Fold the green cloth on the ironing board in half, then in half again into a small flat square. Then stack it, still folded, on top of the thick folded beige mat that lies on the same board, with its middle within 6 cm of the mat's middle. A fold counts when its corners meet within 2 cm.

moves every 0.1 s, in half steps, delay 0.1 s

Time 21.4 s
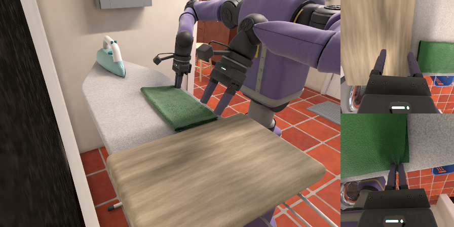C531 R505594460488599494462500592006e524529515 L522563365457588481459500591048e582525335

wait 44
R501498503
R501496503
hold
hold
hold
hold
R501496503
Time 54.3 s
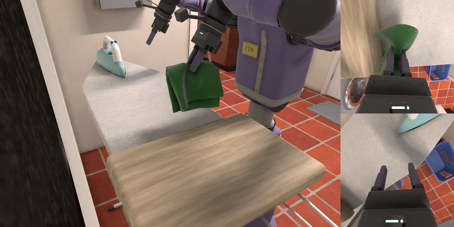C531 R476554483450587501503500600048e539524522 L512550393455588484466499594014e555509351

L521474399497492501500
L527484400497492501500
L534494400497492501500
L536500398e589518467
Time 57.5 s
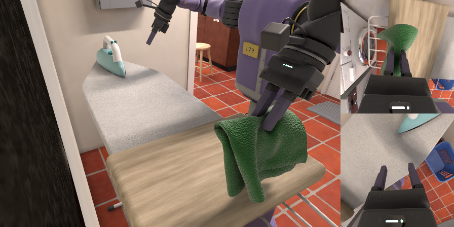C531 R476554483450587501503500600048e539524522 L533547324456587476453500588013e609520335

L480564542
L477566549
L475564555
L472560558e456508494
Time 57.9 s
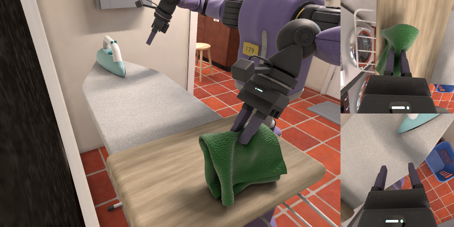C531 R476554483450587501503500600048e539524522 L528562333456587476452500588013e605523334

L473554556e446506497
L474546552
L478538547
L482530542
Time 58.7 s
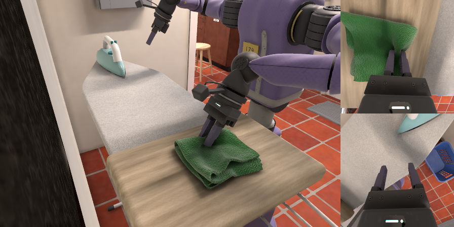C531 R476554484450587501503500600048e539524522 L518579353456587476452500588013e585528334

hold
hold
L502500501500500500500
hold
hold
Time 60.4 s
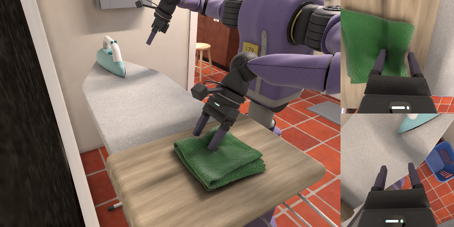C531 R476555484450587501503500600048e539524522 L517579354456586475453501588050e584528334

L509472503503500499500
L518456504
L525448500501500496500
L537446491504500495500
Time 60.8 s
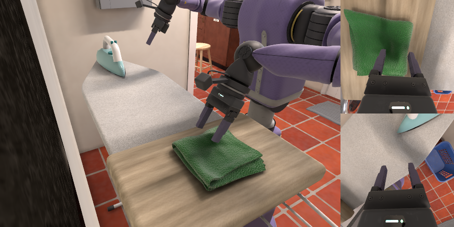C531 R476555484450587501503500600048e539524522 L520573354457587477453500588050e586526334

L555448481504500493500
L564454473504500493500
L558462473504500493500
L542474480502500494500
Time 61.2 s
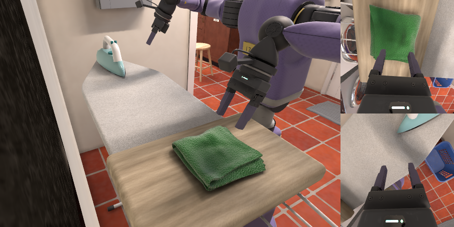C531 R476554484450587501503500600048e539524522 L531562350461590479453500588050e598522333

L522488491
L507498498501500498500
hold
L502498501
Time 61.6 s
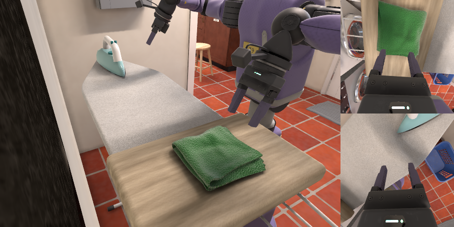C531 R476554484450587501503500600048e539524522 L535560348463591480453500588050e603521334

L503498499500506500476
L504502493499520497500
L508506488500530494500
L509506486501534492500
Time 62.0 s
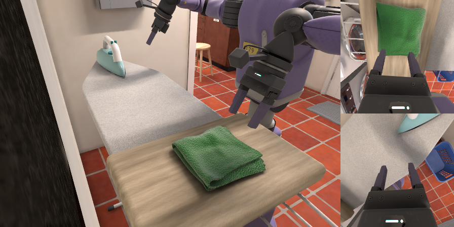C531 R476554484450587501503500600048e539524522 L535560347463591483462501592050e604521334

L508504488500534494500
L508504488500534494500
L508506488500536494500
L510506489500536494500
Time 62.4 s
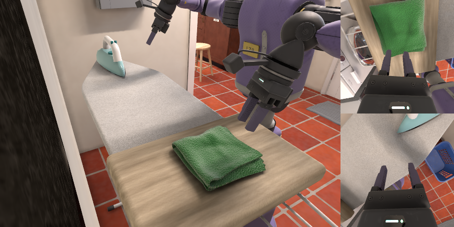C531 R476554484450587501503500600048e539524522 L536561344465593494487502599026e607522334

L511506487500534494500
L509506486500534494500
L508506488500536494500
L510506491500536494500
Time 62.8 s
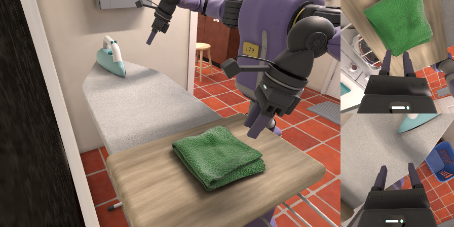C531 R476554483450587501503500600048e539524522 L538563341469595503515502599026e609523335

L510506489499534496500
L510506489499536496500
L510506489499536496500
L510506491499536497500
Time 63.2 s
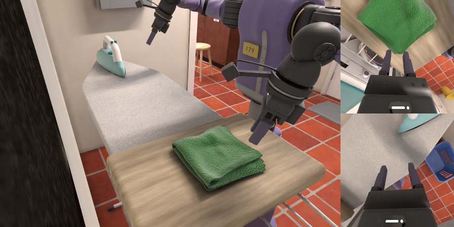C531 R476554483450587501503500600048e539524522 L540565339475596511541500591026e608523334

L510508491499536497500
L510508489497534497500
L510508489497534497500e489496496
L510508491498536499500e491496497
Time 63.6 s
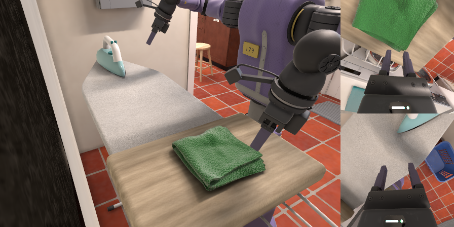C531 R476554483450587501503500600048e539524522 L541566336481597516564500577026e607524334

L510508491498536499500e490498499
L510508489499536497500
L510508489499536497500
L510508491498536499500
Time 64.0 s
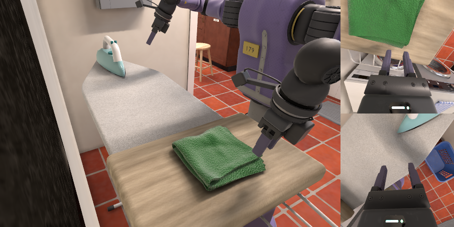C531 R476554483450587501503500600048e539524522 L543568334487597520583500556026e605523334

L509506492498530499500
L506502496
hold
L502500501500500500500
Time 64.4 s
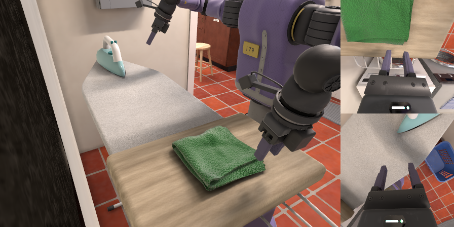C531 R476554483450587501503500600048e539524522 L544570332491597521591500541026e604523334

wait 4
L501498503
hold
hold
L500522506496500499500
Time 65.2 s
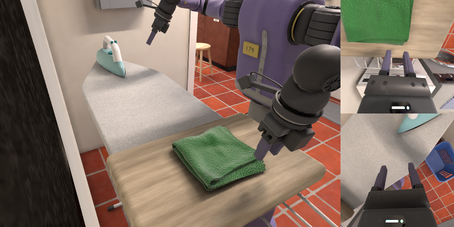C531 R476554483450587501503500600048e539524522 L544570332491597521591500541026e604524334

L498544512494500498500
L499544510
L500536506496500499500
L501532504
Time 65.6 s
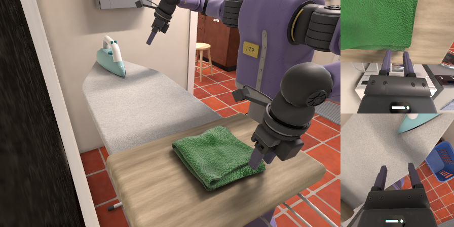C531 R476554483450587501503500600048e539524522 L543578334492598518591500542026e603525334

L501528503
L502516501
hold
hold
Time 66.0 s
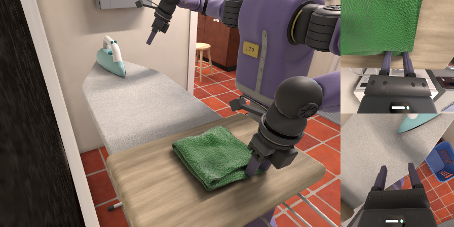C531 R476554484450587501503500600048e539524522 L543583335492598517591500541026e602527334

L503502499500500500490
L502502501500500500490
L502500501500500500490
L502500501500500500492
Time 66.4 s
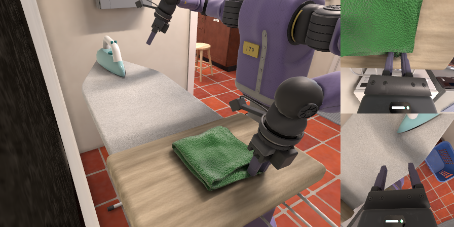C531 R476554483450587501503500600048e539524522 L543583334492598517591500541016e602527334

L504500501500500500492
L504500501
L502500501500500500495
hold
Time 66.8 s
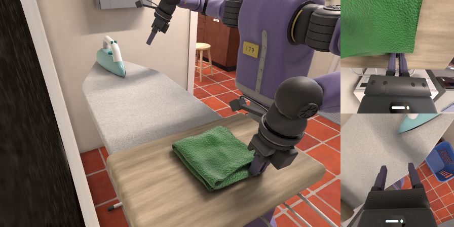C531 R476554483450587501503500600048e539524522 L543583334492598517591500541004e602527334

hold
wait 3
L503486505
L501472509
L499470510
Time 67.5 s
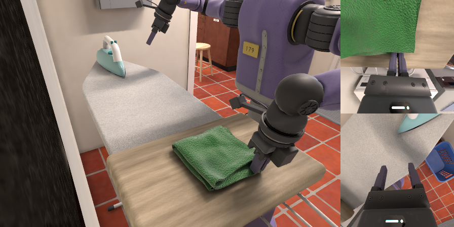C531 R476554483450587501503500600048e539524522 L543582335492598517591500541004e602526334

L499478510
L503500505
L505518497
L504516495
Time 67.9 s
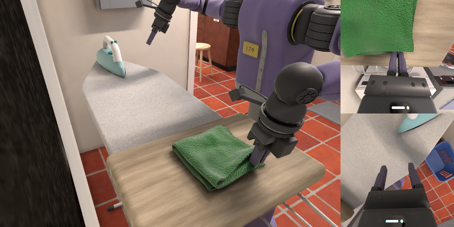C531 R476554484450587501503500600048e539524522 L543578336493598517591500541004e602526334

hold
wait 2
L504498501500500500522
hold
hold
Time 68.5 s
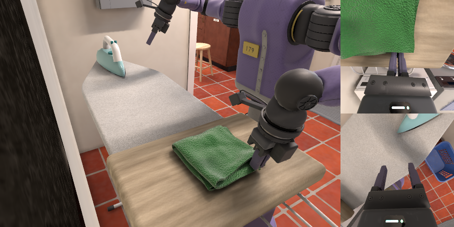C531 R476554483450587501503500600048e539524522 L543580336493598517591500541004e602526334

hold
hold
hold
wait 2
L503486499
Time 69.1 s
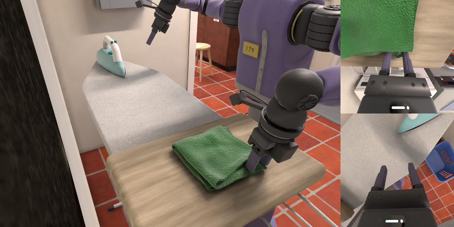C531 R476554483450587501503500600048e539524522 L543580336493598517591500541026e602526334

L505464491503500503500
L508448488
L507444485504500501500
L504456487504500501500
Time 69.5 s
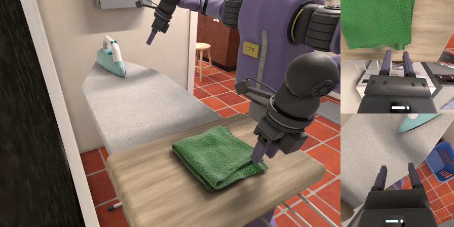C531 R476554483450587501503500600048e539524522 L544572334491598519591500541026e604525334

L502480494
L502496501
hold
hold
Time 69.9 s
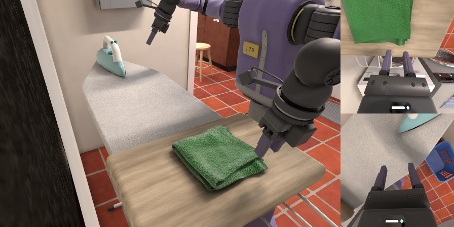C531 R476554483450587501503500600048e539524522 L544568332491597520591500541026e604524334

L502526507498500499500
L500550513494500498500
L501552511
L502544507498500499500
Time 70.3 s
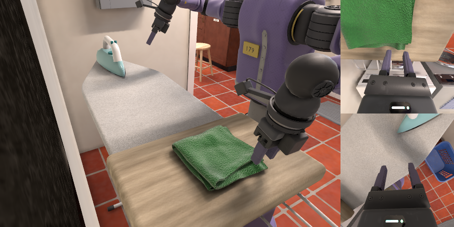C531 R476554483450587501503500600048e539524522 L544573334491598519591500541026e603525334

L501538503498500499500e488504498
L502530501e490500499
L502516501
hold
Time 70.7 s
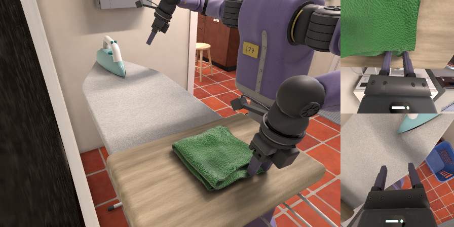C531 R476554483450587501503500600048e539524522 L543583334492598517591500541026e602526334

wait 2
L502500501500500500490
L504500501500500500490
L504500501500500500490
L502500501500500500492
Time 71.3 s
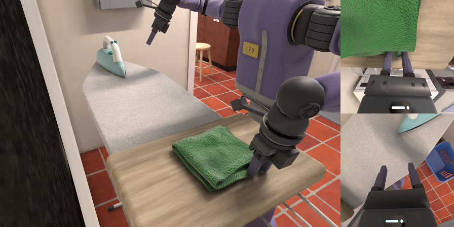C531 R476554484450587501503500600048e539524522 L543583334492598517591500541022e602526334

L502500501500500500492
hold
L501500503500500500495
hold
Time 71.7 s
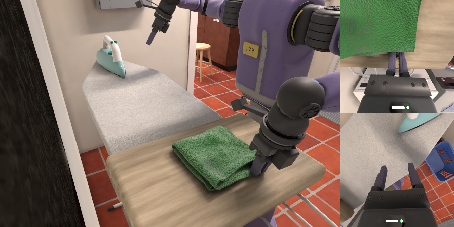C531 R476554483450587501503500600048e539524522 L544583334492598517591500541007e602526334

hold
hold
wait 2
L498478506496500499500
L494456513494500498500
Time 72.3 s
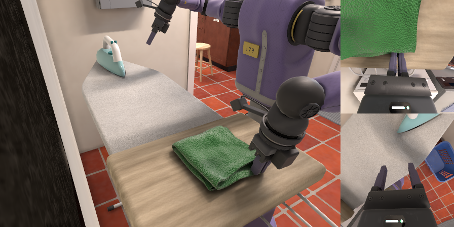C531 R476554483450587501503500600048e539524522 L543582335492598517591500541004e602526334

L490446522493500496500
L487442527489500494500
L480442535487500494500
L478450539487500494500
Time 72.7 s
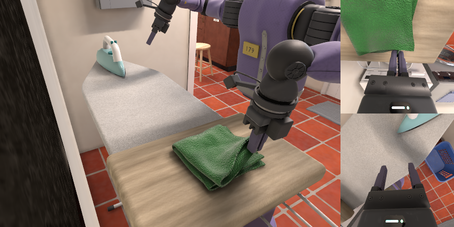C531 R476554483450587501503500600048e539524522 L540570340495599509591500541004e600523333

L487474525
L501500503
L512522483506500502500
L520538473511500506500
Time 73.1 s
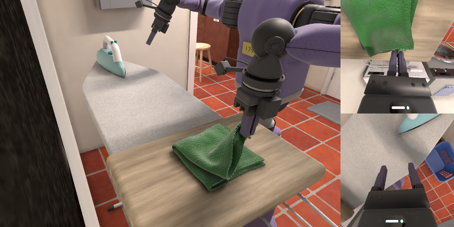C531 R476555484450587501503500600048e539524522 L538567343498600506591500541004e595521333

L519540475511500506500
L513534479511500506500
L510532484509500505500
L510530489507500504500
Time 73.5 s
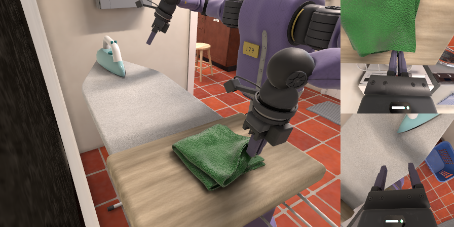C531 R476554483450587501503500600048e539524522 L541575338494599514591500541004e600524333

L508518494505500504500
hold
hold
hold
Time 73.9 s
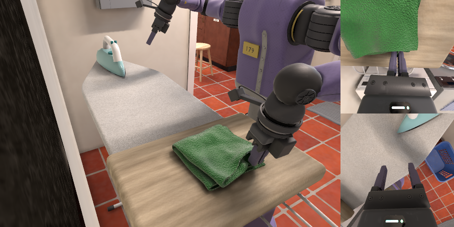C531 R476554483450587501503500600048e539524522 L542578337492598517591500541004e602526333

L501498503500500500522
hold
hold
hold
hold
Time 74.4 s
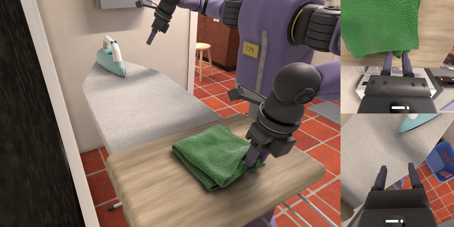C531 R476554483450587501503500600048e539524522 L542578337492598517591500541026e602526333

hold
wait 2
L503486497500498500500
L506464494502496501500
L508456494504486501500
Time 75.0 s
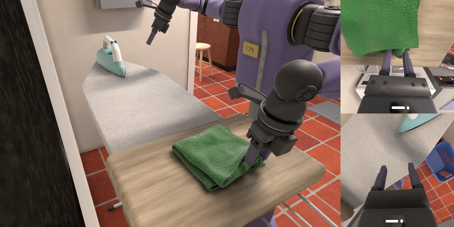C531 R476554483450587501503500600048e539524522 L542576336492598517591500542026e602525333

L505466497503472503500
L503476503503464503500
L502482507503462503500
L504488508502462501500
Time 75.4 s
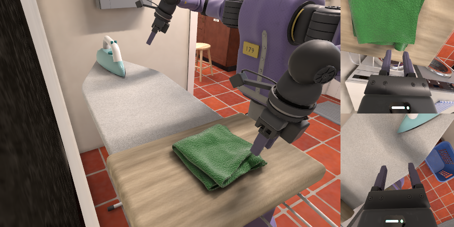C531 R476554483450587501503500600048e539524522 L543569336486597517579501561026e605524334

L502490507502462501500
L502490507501462503500
L504492508501462503500
L503492509501464503500
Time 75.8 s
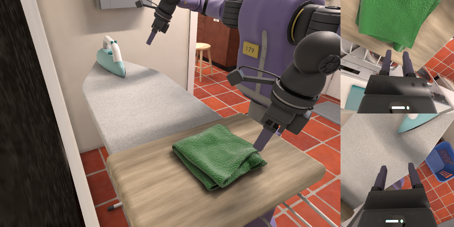C531 R476554483450587501503500600048e539524522 L543567338480597513558501581026e608524334

L503492509501464503500
L503494511501462503500
L503496511501462503500
L502496513501462504500
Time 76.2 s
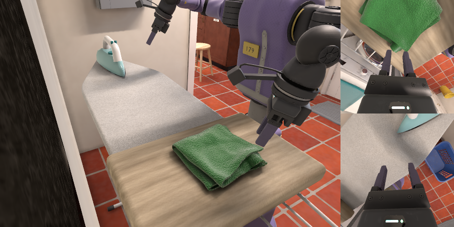C531 R476554483450587501503500600048e539524522 L543566340475597508533501594026e611523335

L504496514501462504500
L504498514501462503500
L504498514501462503500
L504498514501462504500
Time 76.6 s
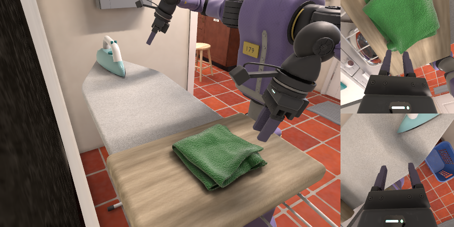C531 R476554484450587501503500600048e539524522 L543565343472596500504501600026e612523336

L506498515501462504500
L505498516501462503500
L503500516499462502500
L504500514499462502500
